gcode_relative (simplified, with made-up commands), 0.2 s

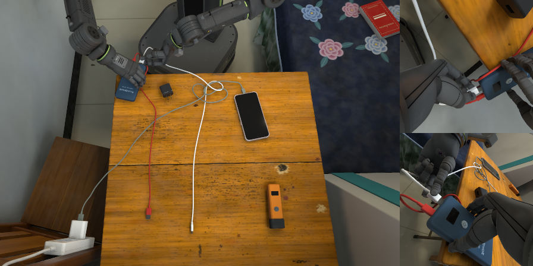R 487 98 668, 5 3 -100, -28 96 1, 63, tips 13 0 105, 16 76 106, 2 75 105, -11 76 102, -23 70 92. L 407 88 661, 61 -79 -7, -1 -10 100, 1, tips 14 -30 104, 19 -45 106, 5 -43 105, -8 -37 47, -18 -35 43. Base. Camera 810 559 1551, -29 -17 -94, -51 86 0

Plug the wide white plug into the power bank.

T1 G91 G1 X0.0 Y0.0 Z0.0 A0.0 B0.0 C0.0 S48.0
T2 G91 G1 X0.5 Y0.1 Z-0.1 A0.0 B0.0 C0.0 S0.0
T2 M100 (thumb) 1.6 -5.8 -6.2
T2 M100 (index) -2.3 4.2 -2.8
T2 M100 (middle) -0.7 3.5 -3.4
